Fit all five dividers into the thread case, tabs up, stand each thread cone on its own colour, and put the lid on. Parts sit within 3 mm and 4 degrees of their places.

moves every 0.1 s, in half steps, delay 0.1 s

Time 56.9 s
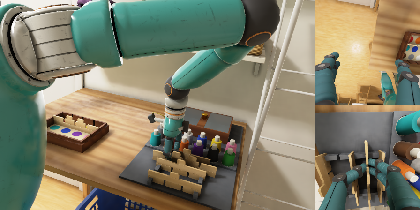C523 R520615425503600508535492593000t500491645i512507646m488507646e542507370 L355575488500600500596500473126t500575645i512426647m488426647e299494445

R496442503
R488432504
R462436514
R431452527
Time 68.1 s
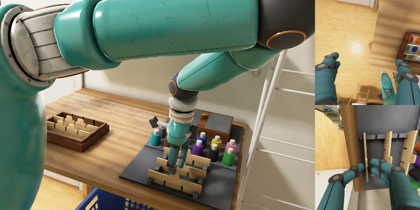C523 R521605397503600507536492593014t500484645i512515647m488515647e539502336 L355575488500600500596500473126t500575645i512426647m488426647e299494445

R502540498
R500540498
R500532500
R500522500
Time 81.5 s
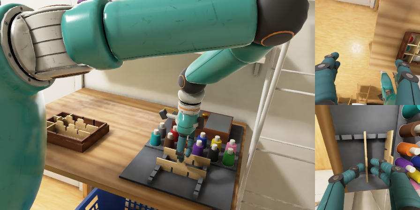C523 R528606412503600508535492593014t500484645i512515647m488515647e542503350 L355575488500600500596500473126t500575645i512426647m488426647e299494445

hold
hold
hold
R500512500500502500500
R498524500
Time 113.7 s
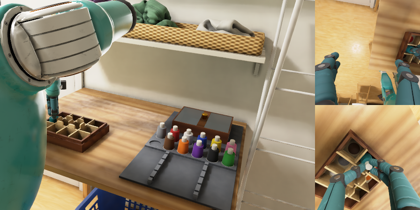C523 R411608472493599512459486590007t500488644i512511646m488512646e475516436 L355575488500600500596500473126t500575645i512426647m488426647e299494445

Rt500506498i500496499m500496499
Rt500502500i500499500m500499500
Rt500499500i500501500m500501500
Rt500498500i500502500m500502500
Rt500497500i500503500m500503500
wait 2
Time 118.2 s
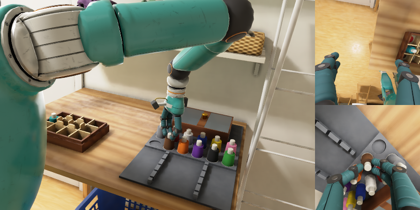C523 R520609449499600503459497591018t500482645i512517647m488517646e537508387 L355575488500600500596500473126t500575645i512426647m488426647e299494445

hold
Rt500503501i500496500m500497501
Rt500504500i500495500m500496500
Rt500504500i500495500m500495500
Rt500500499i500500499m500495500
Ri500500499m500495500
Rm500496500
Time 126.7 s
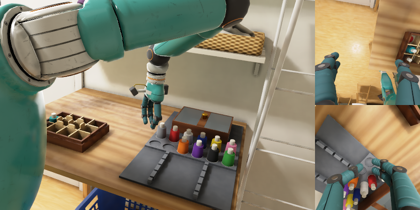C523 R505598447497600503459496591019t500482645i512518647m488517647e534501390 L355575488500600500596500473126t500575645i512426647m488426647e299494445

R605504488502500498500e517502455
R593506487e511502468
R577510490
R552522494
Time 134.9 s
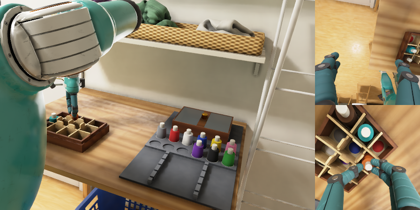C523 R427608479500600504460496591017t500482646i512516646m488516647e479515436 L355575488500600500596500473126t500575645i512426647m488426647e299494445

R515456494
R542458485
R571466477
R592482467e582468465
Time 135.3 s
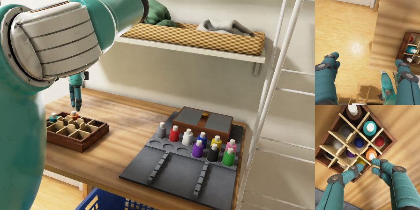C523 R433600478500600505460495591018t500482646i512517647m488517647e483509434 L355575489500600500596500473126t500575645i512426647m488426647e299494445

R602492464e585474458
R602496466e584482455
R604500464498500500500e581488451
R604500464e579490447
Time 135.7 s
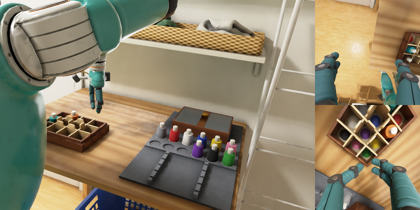C523 R454598470500600505460495591018t500482646i512517647m488517647e501503426 L355575488500600500596500473126t500575645i512426647m488426647e299493445

R606498463e574490442
R604502464498500500500e569496439
R604500466e563494436
R604500464e557496434
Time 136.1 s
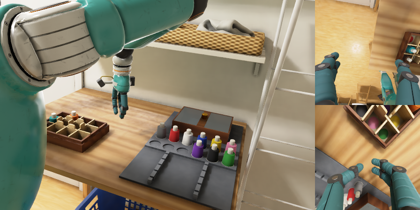C523 R477598462499600504460495591018t500482646i512517647m488517647e518501413 L355575488500600500596500473126t500575645i512426647m488426647e299494445

R604500464e552498433
R604500464e548500432
R604502466498500500500e542502433
R604500466e538502431
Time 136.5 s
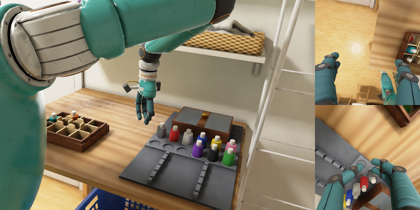C523 R500598454499600504460496591018t500482646i512517647m488517647e529501398 L355575488500600500596500473126t500575645i512426647m488426647e299494445

R604498466e532502434
R604502464e527504439
R604500466e523506442
R600502466e518506449
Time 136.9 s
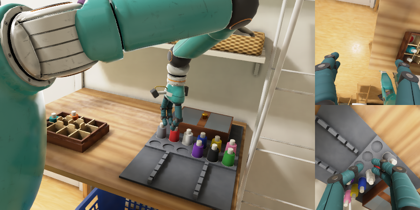C523 R522598447499600504460496591018t500482646i512517647m488517647e537501384 L355575488500600500596500473126t500575645i512426647m488426647e299494445

R592508467e514506457
R579508474
R560516481
R541524488
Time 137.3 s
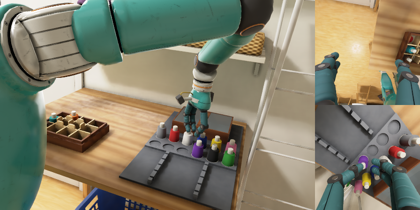C523 R541600440498600503460496591018t500482646i512517647m488517647e540503375 L355575488500600500596500473126t500575645i512426647m488426647e299494445

R519522495
R506510499
hold
hold
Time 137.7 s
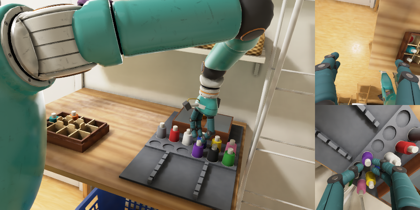C523 R545603439499600503460496591018t500482646i512517647m488517647e540505374 L355575489500600500596500473126t500575645i512426647m488426647e299494445

R500500500
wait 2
R500514500
R500528498
R500528498
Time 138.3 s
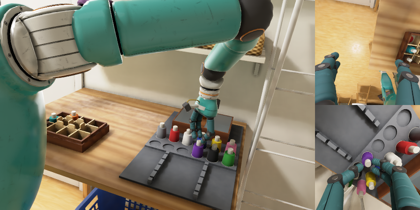C523 R545605439499600503460497591018t500482646i512517647m488517647e540505375 L355575488500600500596500473126t500575645i512426647m488426647e299494445

R500520500
hold
R500504500
Ri500501500m500501500
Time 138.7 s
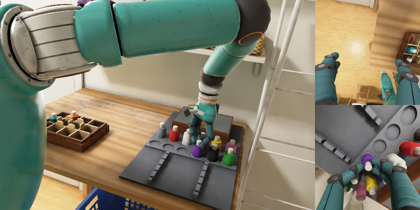C523 R545608439499600504460496591018t500482646i512517647m488517646e540507376 L355575488500600500596500473126t500575645i512426647m488426647e299494445

hold
Rt500504500i500496500m500496500
Rt500505500
Rt500505500i500496500m500496500
Rt500500499i500495500m500495500
hold
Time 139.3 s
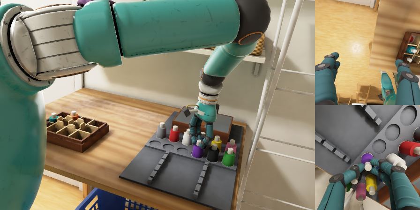C523 R545608439499600504460496591011t500485646i512514646m488514646e540507376 L355575488500600500596500473126t500575645i512426647m488426647e299494445

Rt500499500i500496500m500499500
Rt500505499i500500499
Rt500510497i500498499m500498499
R500500498t500512496i500496498m500495498
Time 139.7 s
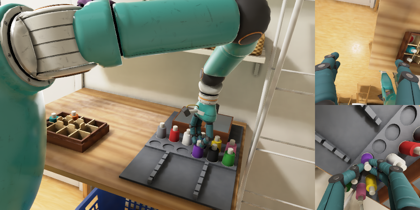C523 R545608439499600504460496591009t500485645i512511646m488511646e540507376 L355575488500600500596500473126t500575645i512426647m488426647e299494445

R500484500t500510496i500494498m500494498
R498462502
R494440503i500493498m500493498e498470484
R486428502
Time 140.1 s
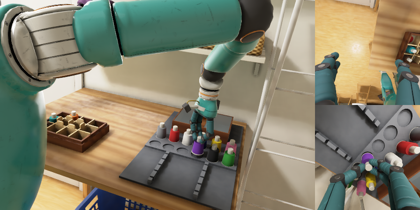C523 R544603439499600504460496591007t500487645i512511646m488511646e540506375 L355575489500600500596500473126t500575645i512426647m488426647e299494445

R461430508
R435440514
R410464520
R398488522
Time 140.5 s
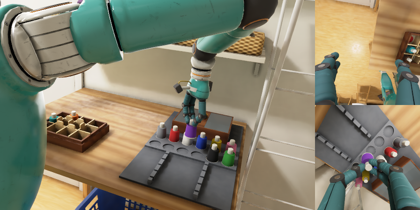C523 R534589441499600504460496591007t500487645i512511646m488511646e540500371 L355575488500600500596500473126t500575645i512426647m488426647e299494445

R395500525e485492549
R395502525e480488556
R394500523e477488558
R394500521e473494563
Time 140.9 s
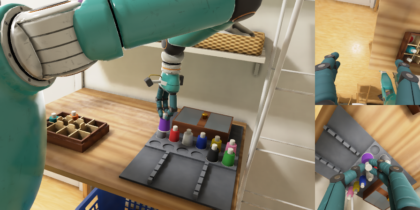C523 R511589446499600503460497591007t500487645i512511646m488511646e537497381 L355575489500600500596500473126t500575645i512426647m488426647e299494445

R392500523e470496565
R392500523e464496568
R395498525e456492570
R394502523e449492573
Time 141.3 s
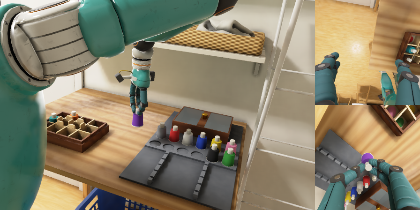C523 R488589451499600503460497591007t500487645i512511646m488511646e530496395 L355575489500600500596500473126t500575645i512426647m488426647e299494445

R394500523
R394500523
R394500523
R394500523e429502564
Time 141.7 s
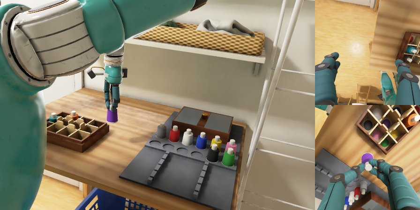C523 R465589456499600503460497591007t500487645i512511646m488511646e518495410 L355575489500600500596500473126t500575645i512426647m488426647e299494445

R398500524e426500558
R404500523e427504550
R416502517e435508540
R429506515e444510533
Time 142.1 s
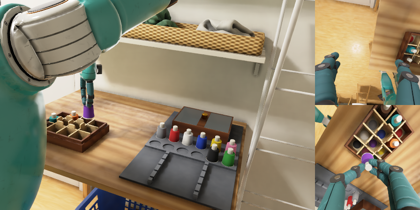C523 R444589461499600503460497591007t500487645i512511646m488511646e502496423 L355575489500600500596500473126t500575645i512426647m488426647e299494445

R453514509e461512524
R471514507
R486508504
R496504501
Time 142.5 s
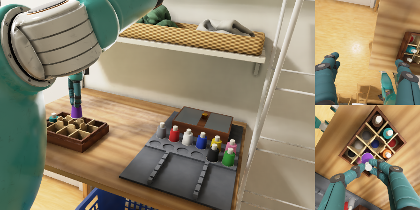C523 R434592463499600503460497591007t500487645i512511646m488511646e493498428 L355575489500600500596500473126t500575645i512426647m488426647e299494445

hold
hold
hold
R500510500502498502500
R500524500
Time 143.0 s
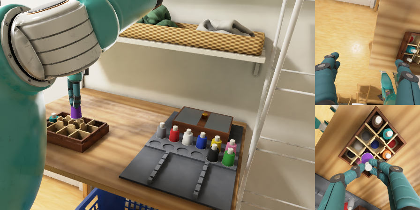C523 R434592463499600504460496591007t500487645i512511646m488511646e493499429 L355575488500600500596500473126t500575645i512426647m488426647e299494445

R502542500
R500552500
R500556500
R500550500e489528510
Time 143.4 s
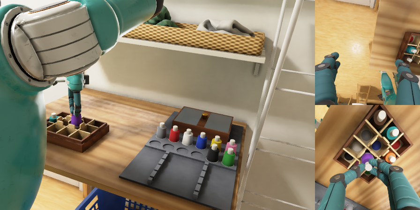C523 R434601463498600504459495591007t500487645i512511646m488511646e492504430 L355575488500600500596500473126t500575645i512426647m488426647e299494445

R500538500e491518505
R500526498
R500512500
hold
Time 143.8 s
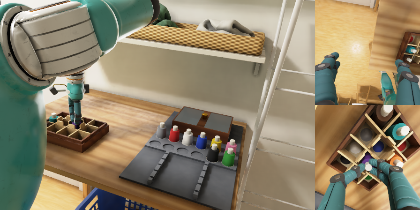C523 R434609463498600504459495591007t500487645i512511646m488511646e490509432 L355575488500600500596500473126t500575645i512426647m488426647e299493445

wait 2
Rt500504499i500497499m500497499
Rt500499500i500499500m500499500
Rt500498500i500502500m500502500
Rt500498500i500503500m500503500
Rt500497500i500504500m500504500
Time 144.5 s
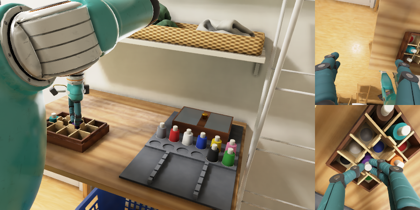C523 R434609463498600504459495591010t500485646i512512647m488512647e490509432 L355575488500600500596500473126t500575645i512426647m488426647e299493445

Ri500504500m500504500
hold
hold
R500488500
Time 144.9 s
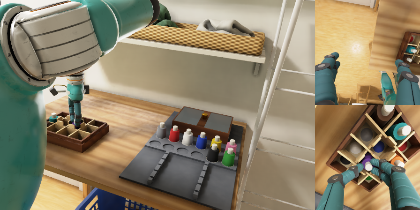C523 R434609463498600504459495591016t500482646i512515646m488515646e490509432 L355575488500600500596500473126t500575645i512426647m488426647e299493445

R500468502i500502500m500503500
R516454498i500503500
R545456489i500501500
R574470482e563468464
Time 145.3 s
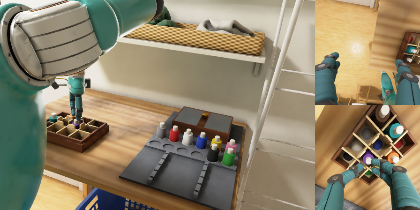C523 R437602462498600505459495591018t500482646i512517646m488517646e493505430 L355575489500600500596500473126t500575645i512426647m488426647e299493445

R596482477e574476454
R605492475e580484445
R609496475e578488439
R607500473e573494438
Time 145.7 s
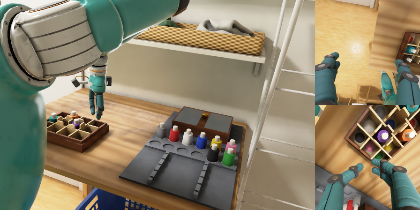C523 R457598458498600505459495591018t500482646i512517646m488518646e508500420 L355575489500600500596500473126t500575645i512426647m488426647e299493445

R607500473e569496435
R607500475e564498431
R606498477e558500428
R607500475e550502429
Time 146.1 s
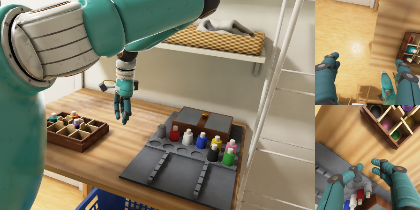C523 R481598452498600505459495591018t500482646i512517646m488518646e523499406 L355575489500600500596500473126t500575645i512426647m488426647e299494445

R609502475e542498431
R607502475
R607500475
R607500475498500498500
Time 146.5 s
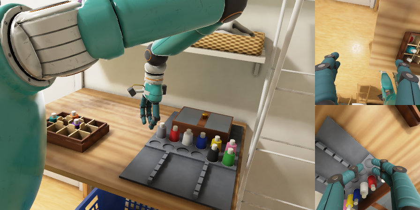C523 R504598447498600504459495591018t500482646i512517646m488518646e533499390 L355575488500600500596500473126t500575645i512426647m488426647e299494445

R607500475
R608500477
R607500475e514506457
R607500475e509500464
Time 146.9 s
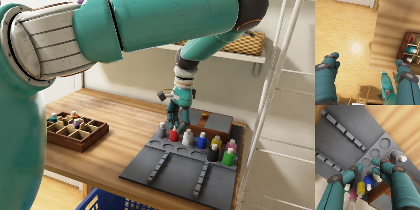C523 R527598441498600504459496591018t500482646i512517646m488518646e539501377 L355575488500600500596500473126t500575645i512426647m488426647e299494445

R605502475
R596506477
R584510481
R565516486
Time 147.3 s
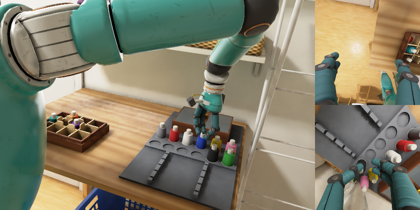C523 R551599436498600503459496591018t500482646i512517646m488518646e541503370 L355575488500600500596500473126t500575645i512426647m488426647e299494445

R541524492
R520522497500500498500
hold
R500502500
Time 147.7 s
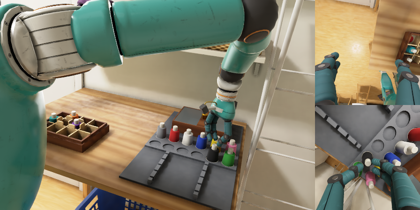C523 R557603434498600503459496591018t500482646i512517646m488518646e541506371 L355575488500600500596500473126t500575645i512426647m488426647e299494445

hold
R500500500
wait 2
R500514500
R500526500
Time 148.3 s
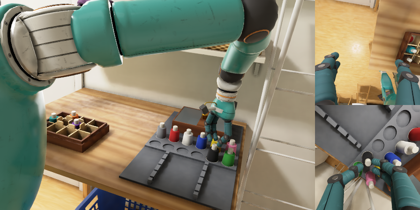C523 R557604434499600503459496591018t500482646i512517646m488518646e541506371 L355575488500600500596500473126t500575645i512426647m488426647e299494445

R500528500
R500520500
hold
hold
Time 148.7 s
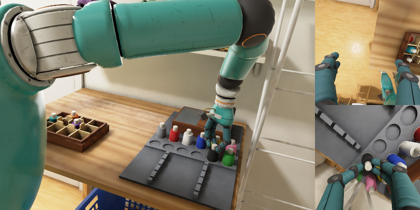C523 R557609434499600503459496591018t500482646i512517646m488518646e541508373 L355575488500600500596500473126t500575645i512426647m488426647e299494445

R500502498i500501501
hold
Rt500505500i500497501m500497501
Ri500496501m500496501
Rt500505500i500495500m500496500
Rt500500499i500494500m500494500
